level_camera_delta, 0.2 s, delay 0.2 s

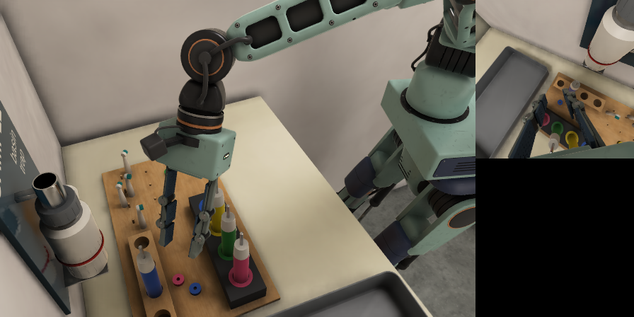R -86 513 333, -18 90 -40, -91 0 41, 40. Base. Camera 721, 0 71 70, 100 0 0

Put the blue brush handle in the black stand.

R451491505499463500500
